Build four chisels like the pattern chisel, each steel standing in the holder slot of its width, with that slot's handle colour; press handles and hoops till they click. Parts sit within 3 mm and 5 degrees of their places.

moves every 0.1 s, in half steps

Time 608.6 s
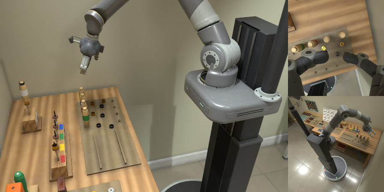C532 R430662556470595505505496600027t500474658i530622659m500524660r470625657e528537532

R505596537503492507500e479548550
R504598531503494507500e475552545
R501598524503496505500
R501600518501496504500
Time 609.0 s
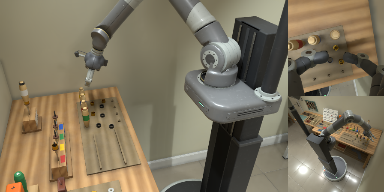C532 R431681563467594505501495600027t500474658i530622659m500524660r470625656e522549542

R500600512
R501594510
R501578504
R500556498
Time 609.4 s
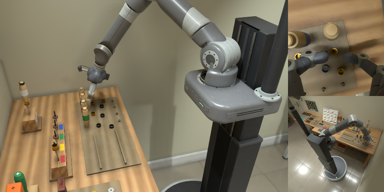C532 R431702566466594504499495600027t500474658i530622659m500524660r470625656e515562547

R500528498
R500508500502500500500
R500500500
hold
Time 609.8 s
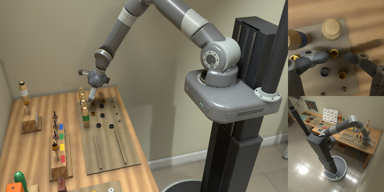C532 R431708566465594505499494600027t500474658i530622659m500524660r470625656e513564547

R500502500
R502512500
R502526500
R502534500
